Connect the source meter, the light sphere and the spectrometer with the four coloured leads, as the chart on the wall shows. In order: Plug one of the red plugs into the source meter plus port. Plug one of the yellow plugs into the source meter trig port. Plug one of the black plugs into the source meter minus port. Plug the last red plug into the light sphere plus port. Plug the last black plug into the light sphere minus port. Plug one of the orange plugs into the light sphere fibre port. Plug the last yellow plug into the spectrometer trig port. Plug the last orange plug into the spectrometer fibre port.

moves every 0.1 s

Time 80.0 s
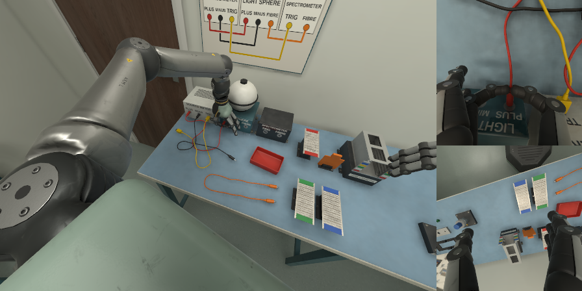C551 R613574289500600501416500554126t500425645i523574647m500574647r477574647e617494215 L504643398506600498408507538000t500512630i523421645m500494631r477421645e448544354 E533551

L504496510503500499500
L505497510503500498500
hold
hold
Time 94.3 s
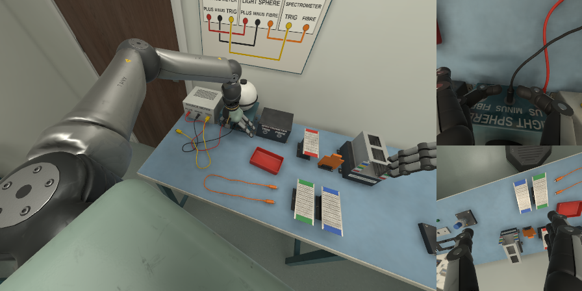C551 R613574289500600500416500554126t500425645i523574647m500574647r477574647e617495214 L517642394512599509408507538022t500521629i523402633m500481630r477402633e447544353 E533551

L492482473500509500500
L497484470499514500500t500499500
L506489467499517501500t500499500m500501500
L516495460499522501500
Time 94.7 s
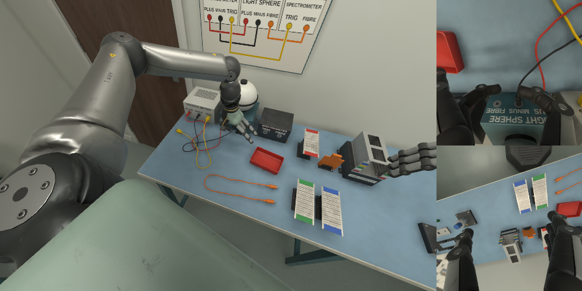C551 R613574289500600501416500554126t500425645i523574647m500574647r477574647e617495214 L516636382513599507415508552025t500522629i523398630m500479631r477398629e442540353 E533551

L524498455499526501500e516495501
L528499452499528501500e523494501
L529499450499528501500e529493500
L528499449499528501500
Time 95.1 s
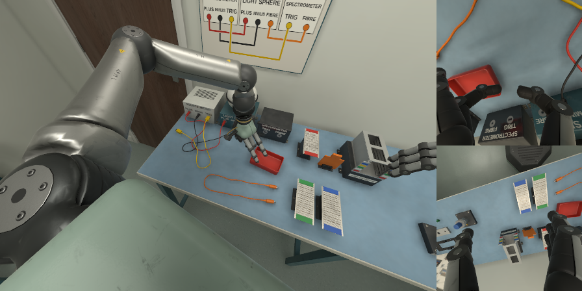C551 R613574289500600500416500554126t500425645i523574647m500574647r477574647e617495214 L527635363513599501441507581024t500522629i523398629m500480631r477398629e450537353 E533551

L527499450499528501500
L528499450499529501500
L528499451499528501500
L525499456499525500500
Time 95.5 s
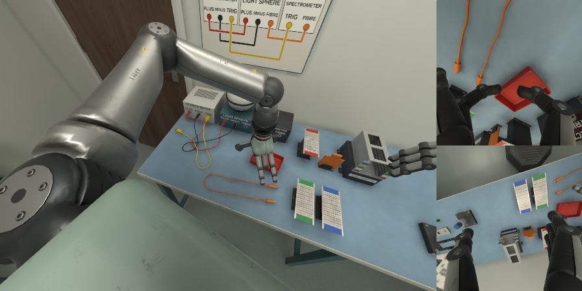C551 R613574289500600500416500554126t500425645i523574647m500574647r477574647e617494214 L541635338510599494486507599024t500522629i523398629m500480631r477398629e466536352 E533551

L521500461500522500500e534498492
L516504469500519500500e529497492
L512508478500515500500e524502493
L506514488500510500500
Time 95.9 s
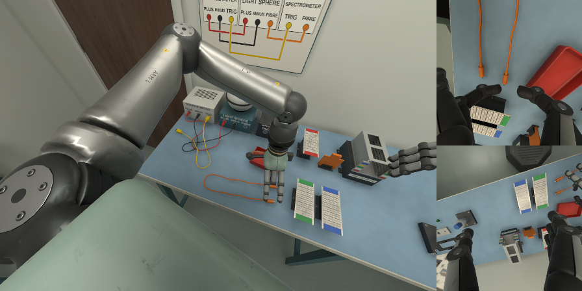C551 R613574289500600501416500554126t500425645i523574647m500574647r477574647e617494214 L549637324507599492515507599024t500522629i523398629m500480631r477398629e478535349 E533551

L503519494500506500500
L500518497499503500500
L499511499
L498505500
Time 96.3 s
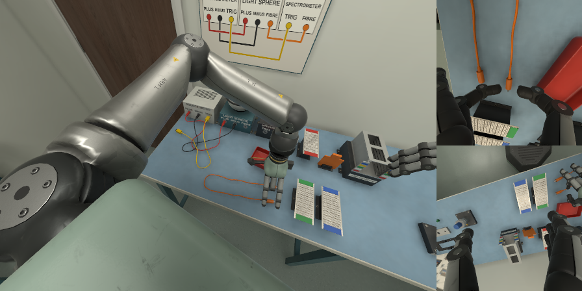C551 R613574289500600500416500554126t500425645i523574647m500574647r477574647e617494214 L550644322506599491521508597024t500522629i523398629m500480631r477398629e481540348 E533551

hold
hold
hold
L499503499501501500500t500499500m500502499
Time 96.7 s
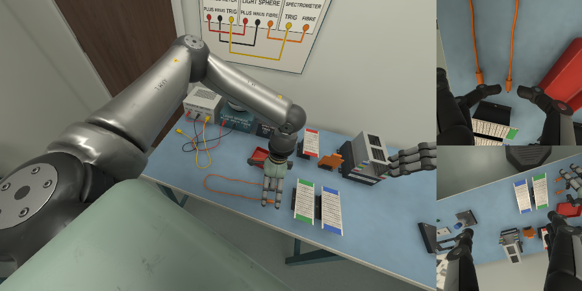C551 R613574289500600501416500554126t500425645i523574647m500574647r477574647e617494214 L550645323506599491521507598024t500522629i523398629m500480631r477398629e481540348 E533551

L499507498m500503499
L498512497501501501500t500494497i500503503m500510495r500502502
L498516498t500498500i500499500m500501500r500500499
L499516498t500496498i500502502m500506497r500501501
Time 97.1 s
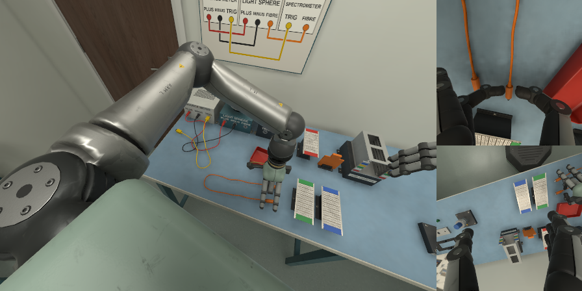C551 R613574289500600501416500554126t500425645i523574647m500574647r477574647e617494214 L550651322505600492522506597015t500519628i523398630m500486629r477399630e483543348 E533551

L499513499t500501501i500499499m500496502r500499499
L498509500m500497502r500497497
L499505500r500498498
Li500498498r500498498
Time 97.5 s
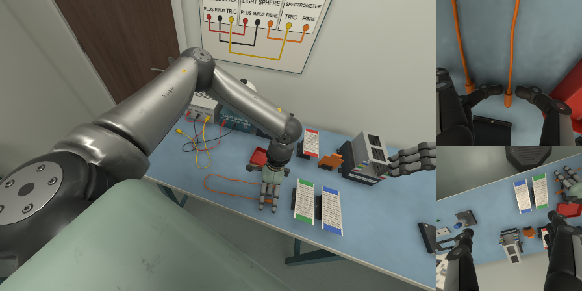C551 R613574289500600500416500554126t500425645i523574647m500574647r477574647e617494214 L550655322505600492522506597018t500519628i523399631m500483630r477399631e484546347 E533551

Lt500501501r500497497
Lr500497497
hold
Lt500501502
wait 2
L498498499t500497501i500498498m500503500r500498498
L498496499t500496501m500505500
Lt500495500m500505500
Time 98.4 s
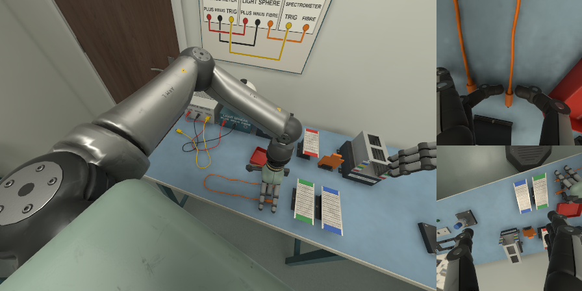C551 R613574289500600501416500554126t500425645i523574647m500574647r477574647e617495214 L549654322505600492522506597017t500518629i523400631m500484631r477400631e484546348 E533551

Lt500496500m500505500
Lt500496500m500505500
Lm500505500
Lt500496500m500505500
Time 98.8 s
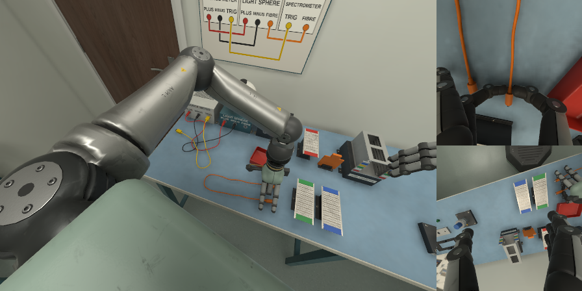C551 R613574289500600501416500554126t500425645i523574647m500574647r477574647e617494214 L549654322505600492522506597005t500513630i523400632m500491631r477400632e484546348 E533551

Lt500496500m500505500
Lt500500499m500501499
L499499499t500499498i500498498m500503497r500498498
Lt500496497i500501500m500507496r500501500
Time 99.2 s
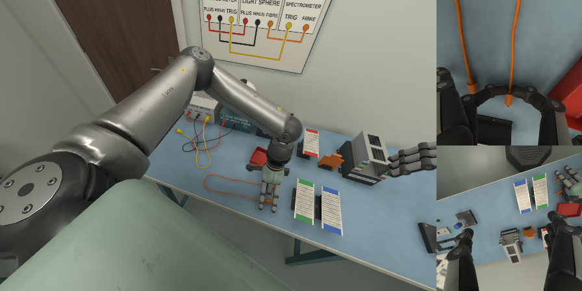C551 R613574289500600501416500554126t500425645i523574647m500574647r477574647e617494214 L549654322505600492522506597002t500512630i523400632m500492631r477400632e484546348 E533551

Li500502502r500502502
L499498500i500502502r500502501
L499494500i500501501r500501500
L498488501500499500500t500495497i500502501m500508496r500501500
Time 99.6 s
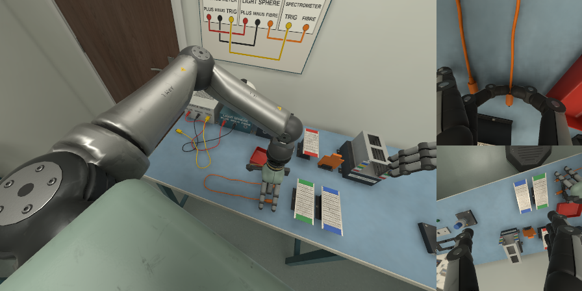C551 R613574289500600501416500554126t500425645i523574647m500574647r477574647e617494214 L549653322505600492522506597000t500511629i523403635m500493631r477406637e483545348 E533551

L497478504500495500500i500502502m500508495e496485500
L496471508500491501500t500494497i500502502m500509495r500498499
L494468513499486501500t500494496i500505503m500510494r500498499
L491472517499482502500t500493496i500504502r500499499
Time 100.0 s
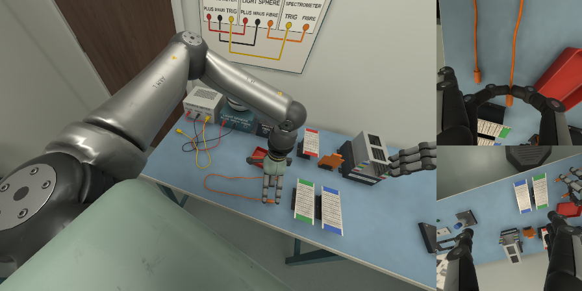C551 R613574289500600501416500554126t500425645i523574647m500574647r477574647e617494214 L548641325505600492509507599000t500511629i523407637m500493631r477408638e479538349 E533551

L486481524499479502500m500511493
L483490530498477502500t500492495i500498499m500512492r500501501
L479496536498475502500
L476498540498474502500i500498498r500499499
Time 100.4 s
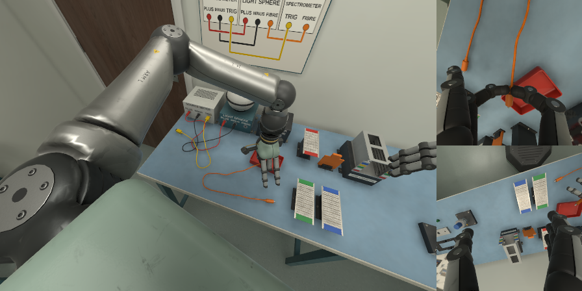C551 R613574289500600501416500554126t500425645i523574647m500574647r477574647e617494214 L541636338505600492474509596000t500511629i523412641m500493631r477410640e469537351 E533551

L474499542498473502500
L475499542498472501500r500501501e475503504
L476500541498473501500r500504502e477502503
L476500541499474501500
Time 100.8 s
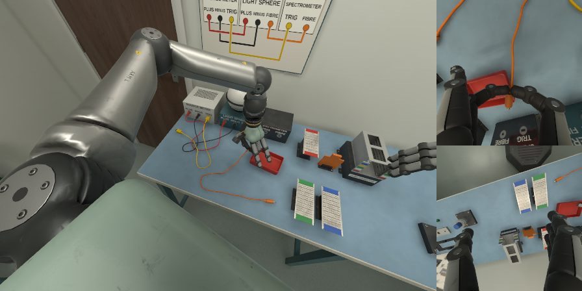C551 R613574289500600501416500554126t500425645i523574647m500574647r477574647e617495214 L532636355507599490441512580000t500511629i523415643m500493631r477411640e457539353 E533551

L480502537498475501500
L485504532498478500500r500504502
L493510527499481500500r500504502
L500514524499483500500
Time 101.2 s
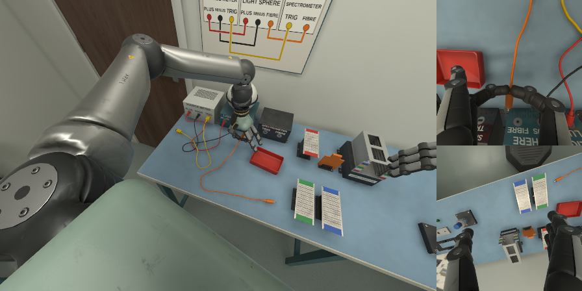C551 R613574289500600500416500554126t500425645i523574647m500574647r477574647e617494214 L524638371509599490417513554000t500511629i523416643m500494631r477416642e452542353 E533551

L505514522499488500500r500504502
L508510521500492500500
L506505514
L504501508
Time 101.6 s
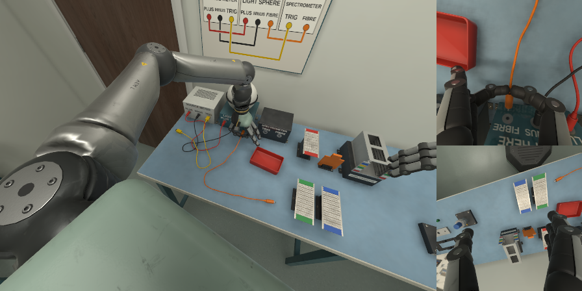C551 R613574289500600500416500554126t500425645i523574647m500574647r477574647e617494214 L527644381511599490409514539000t500511629i523416643m500494631r477420645e458546353 E533551

L501500504
hold
hold
hold
hold
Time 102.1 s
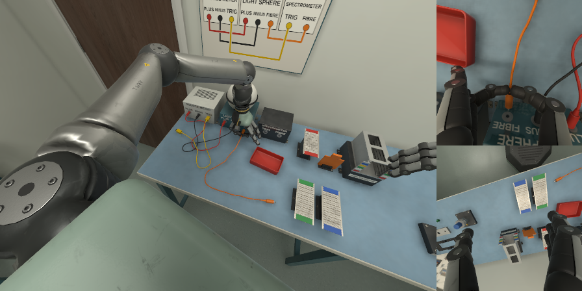C551 R613574289500600500416500554126t500425645i523574647m500574647r477574647e617494214 L527644382511599490409514539000t500511629i523416643m500494631r477420645e459546353 E533551

hold
hold
L501497503500499500500
L503497506
L504499507
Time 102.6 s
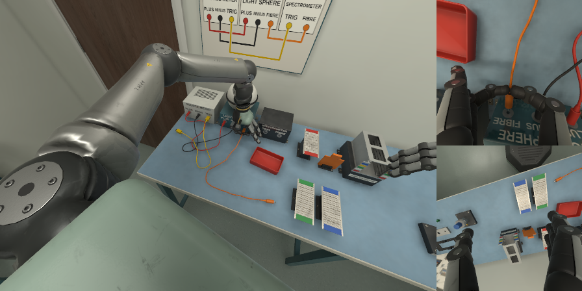C551 R613574289500600500416500554126t500425645i523574647m500574647r477574647e617494214 L528643384511599490409514538000t500511629i523416643m500494631r477420645e461546353 E533551

L503502507
L502502504500499499500
L500501502
L499500501
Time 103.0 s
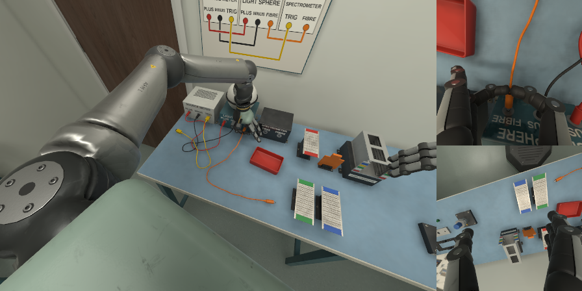C551 R613574289500600500416500554126t500425645i523574647m500574647r477574647e617494214 L529644386512599490408514537000t500511629i523416643m500493631r477420645e463547353 E533551

L500500501
L500500501
L501499502
L501498503
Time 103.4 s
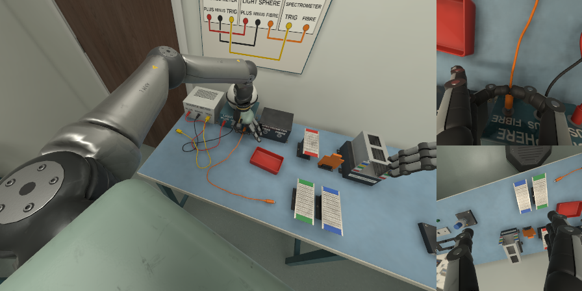C551 R613574289500600501416500554126t500425645i523574647m500574647r477574647e617494214 L530645387512599490408514537000t500511629i523416643m500493631r477420645e464548353 E533551

L501496503
hold
hold
L501498502
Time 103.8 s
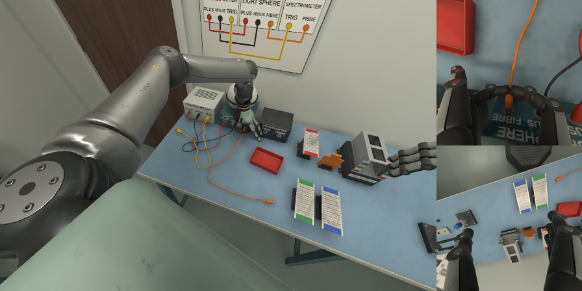C551 R613574289500600501416500554126t500425645i523574647m500574647r477574647e617495214 L530644387511599490408514537000t500511629i523416643m500493631r477420645e465548353 E533551

hold
hold
hold
L500497500
L499496498
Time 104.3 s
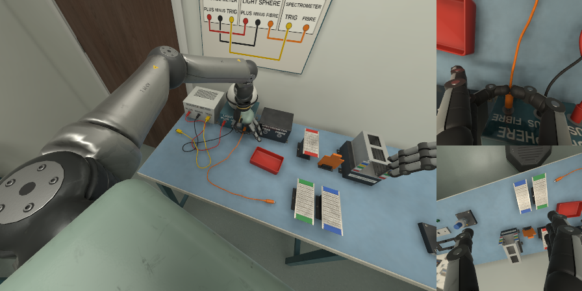C551 R613574289500600501416500554126t500425645i523574647m500574647r477574647e617495214 L530644387511599490408514537000t500511629i523416643m500493631r477420645e464548353 E533551

L498496496
L498496494
L498497494
L497498495
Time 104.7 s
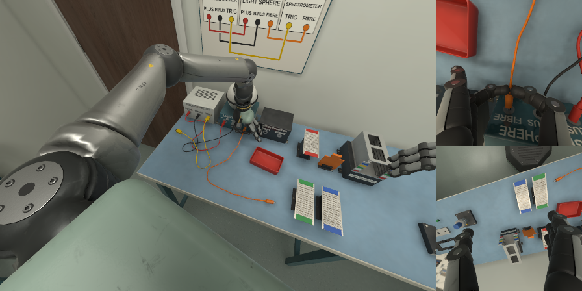C551 R613574289500600500416500554126t500425645i523574647m500574647r477574647e617494214 L529643386512599490408515537000t500511629i523416643m500493631r477420645e462547353 E533551

hold
L499499498
hold
hold
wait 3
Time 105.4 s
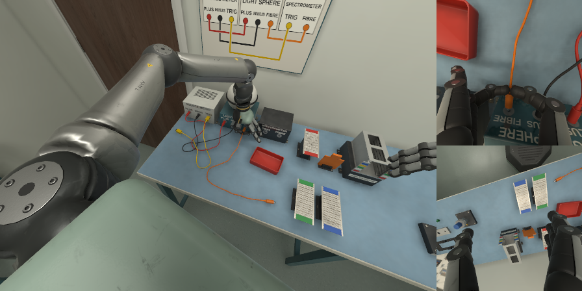C551 R613574289500600500416500554126t500425645i523574647m500574647r477574647e617494214 L529643385512599490408514537000t500511629i523416643m500493631r477420645e461547353 E533551

hold
L499501500500501500500
L499502502500502501500
L500502502
L501502502
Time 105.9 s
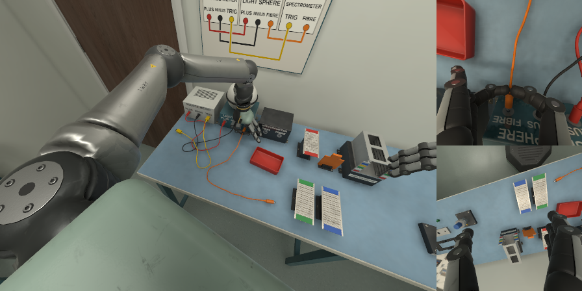C551 R613574289500600500416500554126t500425645i523574647m500574647r477574647e617494214 L529644386511599490409514539000t500511629i523416643m500493631r477420645e463547353 E533551

L500501502
L499500501
L500500501
L500500501
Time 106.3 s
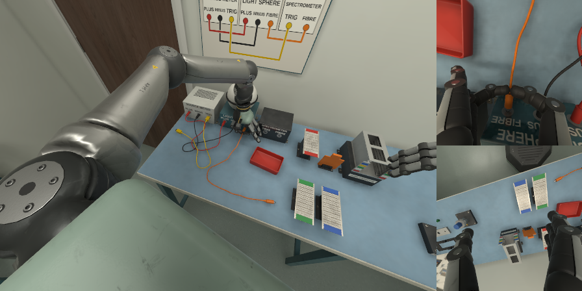C551 R613574289500600500416500554126t500425645i523574647m500574647r477574647e617494214 L529645387511599490409514539000t500511629i523416643m500493631r477420645e464548353 E533551

L500500502
L501499502
L501497503
L501496503
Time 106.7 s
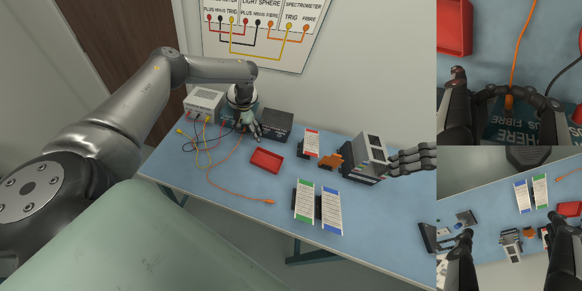C551 R613574289500600501416500554126t500425645i523574647m500574647r477574647e617495214 L529645387510599490409514539000t500511629i523416643m500493631r477420645e465548353 E533551

L501496503
L501497503
hold
hold
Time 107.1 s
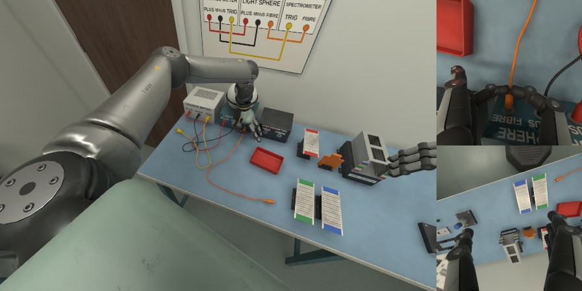C551 R613574289500600501416500554126t500425645i523574647m500574647r477574647e617495215 L530645388510599490409514539000t500511629i523416643m500493631r477420645e466548353 E533551

hold
L501496503503500499500e499495501
L501494503504500498500
L502493504504500498500
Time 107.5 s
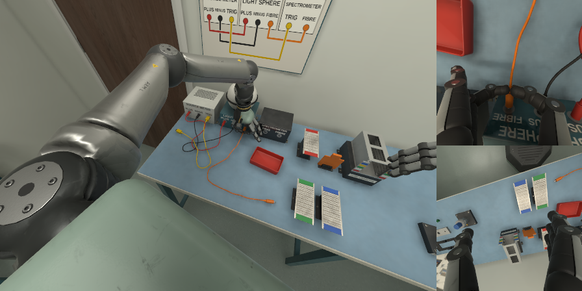C551 R613574289500600501416500554126t500425645i523574647m500574647r477574647e617495214 L530644388511599492409513539000t500511629i523416643m500493631r477420645e464546353 E533551

L503495505503500498500
L503496507503500498500
L503496509503500499500
L503496510503500499500
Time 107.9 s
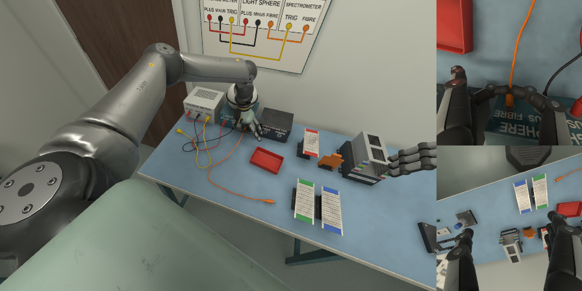C551 R613574289500600501416500554126t500425645i523574647m500574647r477574647e617495215 L530643389512599496409513540000t500511629i523416643m500493631r477420645e463546354 E533551

L504496510
hold
hold
hold
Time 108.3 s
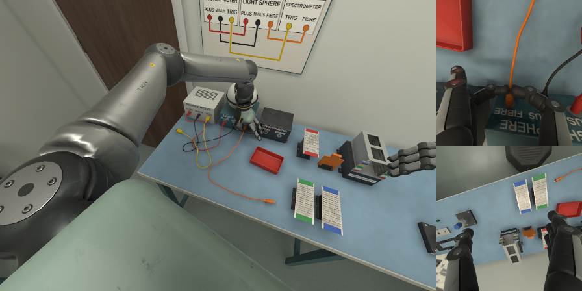C551 R613574289500600501416500554126t500425645i523574647m500574647r477574647e617495215 L531643390513599497409513540000t500511629i523416643m500493631r477420645e463546354 E533551

hold
L501497504t500496497i500498499m500507496
L500497501t500500501i500499500m500501500
L500497500501500499500t500501500m500499500
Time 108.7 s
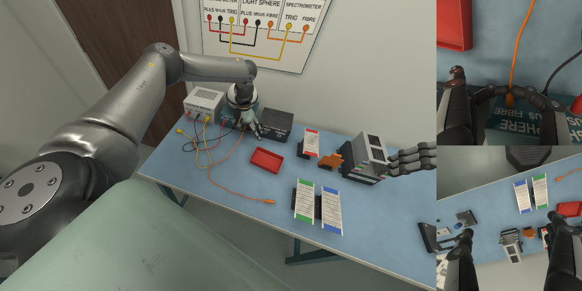C551 R613574289500600500416500554126t500425645i523574647m500574647r477574647e617495215 L531643389513599497409513540001t500512630i523416643m500493631r477420645e462546353 E533551

hold
L498495497t500501500i500501500m500498500
L496492492501499500500t500502500i500499500m500498500r500499499
L492488483500496500500t500505499i500496498m500494500r500495497
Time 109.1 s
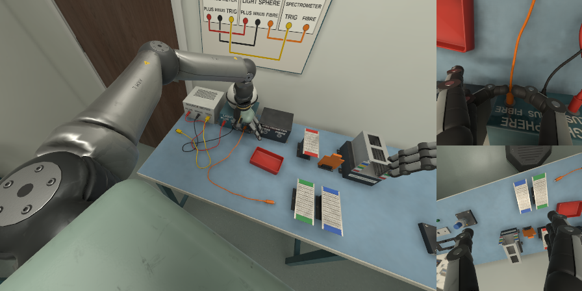C551 R613574289500600500416500554126t500425645i523574647m500574647r477574647e617494214 L530642388514599498409513540003t500513630i523416643m500492631r477420645e459545353 E533551

L488484477500493501500t500508499i500489493m500491500r500486492
L482485479501490501500t500509500i500490493m500489500r500486492
L476489484501486502500t500506500i500494495r500487491
L466494491501481503500i500491493r500489492
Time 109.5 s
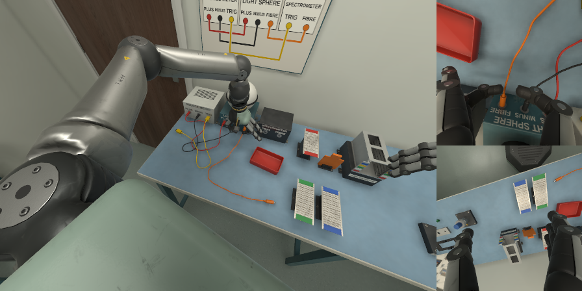C551 R613574289500600501416500554126t500425645i523574647m500574647r477574647e617494214 L524636380513599501405512528019t500520629i523408638m500483631r477408638e448543353 E533551

L456498496500478503500i500491493r500492493e468498497
L446499498500474504500r500494495e464496495
L442499499500472504500i500496497e462491492
L440499498500471504500i500496497
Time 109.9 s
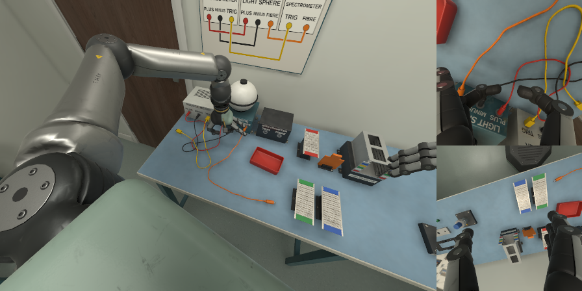C551 R613574289500600500416500554126t500425645i523574647m500574647r477574647e617494214 L500635379505600505401506487025t500522629i523400632m500480631r477398630e431540351 E533551

L440499498500471505500e464496489
L441499499499471505500e467494488
L441499499498471504500e469499487
L440500499498471504500i500498498
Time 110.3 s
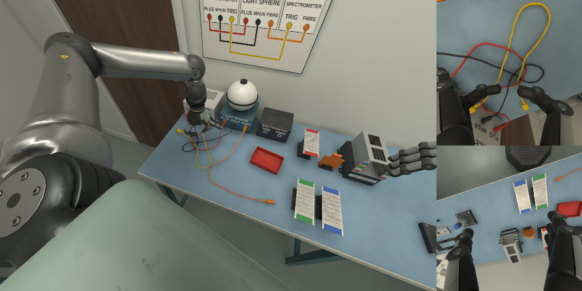C551 R613574289500600500416500554126t500425645i523574647m500574647r477574647e617494214 L474635379497600504416500445025t500522629i523399631m500480631r477398629e414539345 E533551

L441500499498472504500
L444499499497473504500
L448499499497474504500
L457500500498479503500
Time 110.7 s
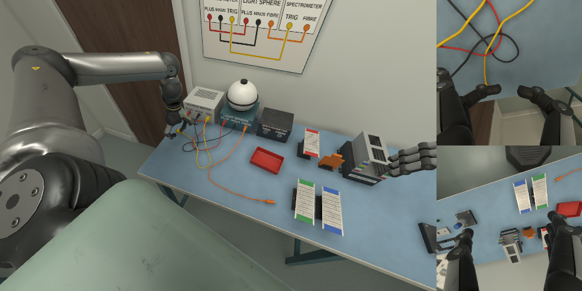C551 R613574289500600500416500554126t500425645i523574647m500574647r477574647e617494214 L449635378491600497446493416025t500522629i523399631m500480631r477398629e401543337 E533551

L464502499498483502500e486503490
L475506499499489501500e493499494
L484510499500493501500e498500498
L491510499500496501500e501503501
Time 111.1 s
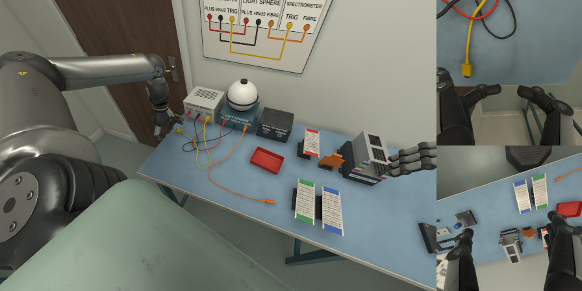C551 R613574289500600500416500554126t500425645i523574647m500574647r477574647e617494214 L437638379490599494463490408025t500522629i523399631m500480631r477398629e396544334 E533551

L496508499e502504502
L499504499
hold
hold
hold
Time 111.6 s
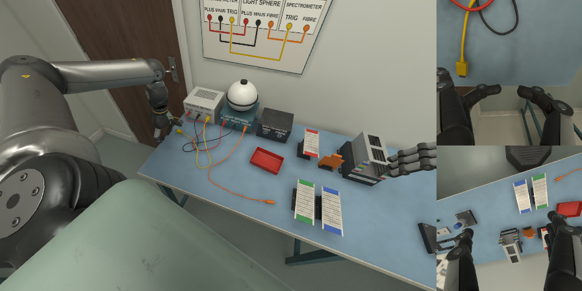C551 R613574289500600500416500554126t500425645i523574647m500574647r477574647e617495214 L436641379490599493464490407025t500522629i523399631m500480631r477398629e396545334 E533551

hold
L501499498
L502498498
hold
hold
